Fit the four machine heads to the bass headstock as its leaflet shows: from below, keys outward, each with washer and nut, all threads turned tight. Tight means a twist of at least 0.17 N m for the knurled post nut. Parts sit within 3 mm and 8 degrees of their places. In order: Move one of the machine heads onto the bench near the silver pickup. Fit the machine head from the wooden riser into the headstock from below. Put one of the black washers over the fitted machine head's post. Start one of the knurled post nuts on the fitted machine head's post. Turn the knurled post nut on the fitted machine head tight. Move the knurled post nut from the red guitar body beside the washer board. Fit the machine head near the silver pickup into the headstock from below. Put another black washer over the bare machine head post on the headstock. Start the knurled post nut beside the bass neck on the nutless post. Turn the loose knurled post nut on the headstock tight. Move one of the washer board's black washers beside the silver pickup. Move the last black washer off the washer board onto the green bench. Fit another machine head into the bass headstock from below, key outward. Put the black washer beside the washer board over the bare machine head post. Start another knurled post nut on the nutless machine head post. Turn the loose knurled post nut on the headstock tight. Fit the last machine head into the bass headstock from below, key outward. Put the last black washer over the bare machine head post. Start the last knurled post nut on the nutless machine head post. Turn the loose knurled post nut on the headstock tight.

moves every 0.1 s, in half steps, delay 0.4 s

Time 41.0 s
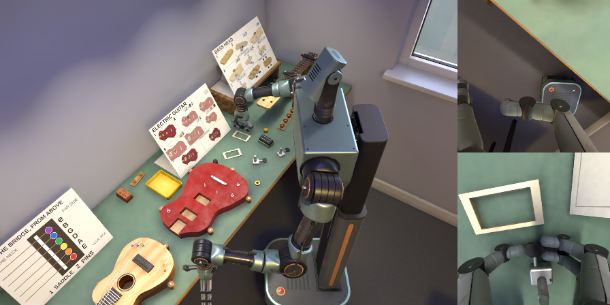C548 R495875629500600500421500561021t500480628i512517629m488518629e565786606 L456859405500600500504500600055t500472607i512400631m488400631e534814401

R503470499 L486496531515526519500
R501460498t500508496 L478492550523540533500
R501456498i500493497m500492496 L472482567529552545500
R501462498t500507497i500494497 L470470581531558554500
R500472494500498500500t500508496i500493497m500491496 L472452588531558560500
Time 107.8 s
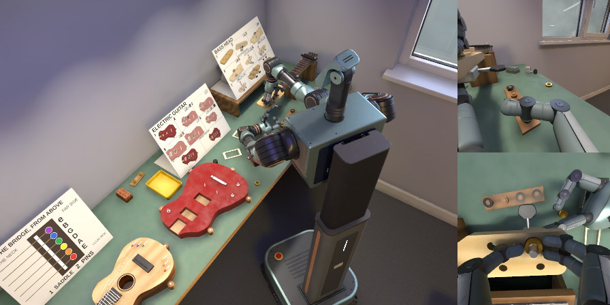C548 R536840643500600500441500419026t500477629i512521631m488521631e582785578 L549855623587505548548509413057t500472607i512396628m488400631e513813526

R502498494500496500500t500506500i500495500m500495500
R501500496500506500500t500501500i500495500m500495500
R499498496500546500500t500503497i500497498m500497498
R501498496500590500500t500509494i500493496m500494496
R501498496500612500500t500512492i500491494m500491494
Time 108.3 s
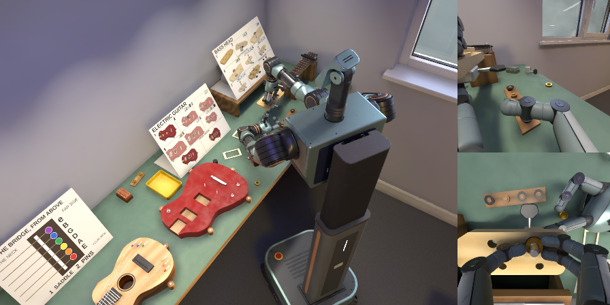C548 R536840643500600500444500417019t500482630i512517631m488517631e582785578 L549855623587505548548509413057t500472607i512396628m488400631e513813526

R501498496500614500500t500509495i500493496m500494496
R501496496500616500500t500511495i500491496m500491496
R501496496501616498500t500512494i500490495
R499498496501616498500t500513493i500489494m500490495
R499498496502614501500t500512493
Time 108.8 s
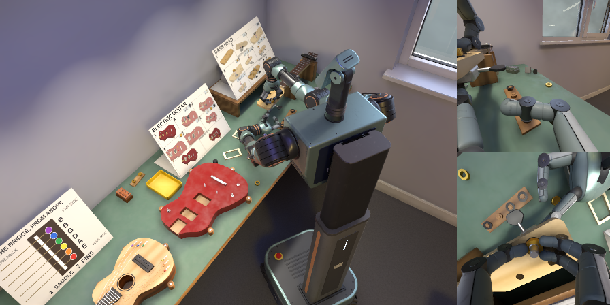C548 R536840643500600499406500467016t500483629i512516630m488515630e582785578 L549855623587505548548509413057t500472607i512396628m488400631e513813526

R501498496502614501500t500512494
R501498498500618500500
R501496498500616500500
R501496498500614500500t500511494i500490495m500491495
R501498498501616498500
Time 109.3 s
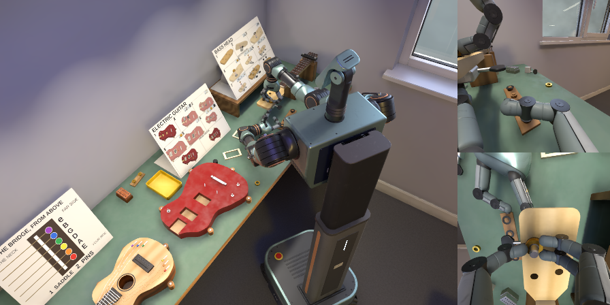C548 R536840643500600500425500566015t500483629i512516631m488515630e582785578 L549854623587505548548509413057t500472607i512396628m488400631e513813526

R501498498501616498500
R501496498500618500500i500491495
R505498497500620500500t500510495
R508498496500618500500i500495496m500488494
R509498492500618500500i500498498
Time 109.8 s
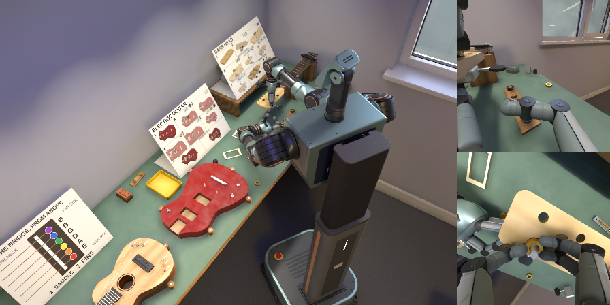C548 R535840643500600500519500598016t500483629i512515631m488516631e582785578 L549854622587505548548509413057t500472607i512396628m488400631e513813526

R509498490500616500500i500501500
R508500488499618497500t500510495i500501501m500485493
R506500487498616499500i500502503m500485493
R504500489500610500500t500508496i500504504m500487494
R502502488500572500500i500506504m500488495
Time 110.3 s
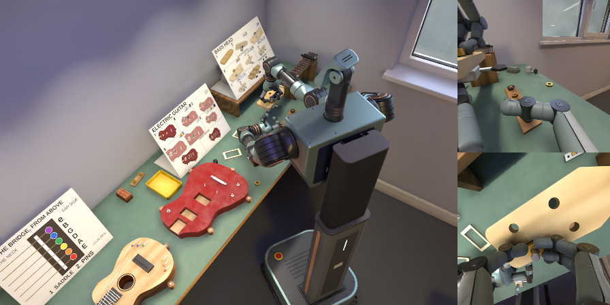C548 R535840644500600500595500530012t500484629i512507627m488519631e582785578 L548855623587505548548509413057t500472607i512396628m488400631e513813525

R502504486498528499500t500507497i500507504
R501504485t500506497i500508504m500488494
Rt500505498i500509505
Rt500503498i500507504m500491496
R501502485t500501499i500502501m500497499
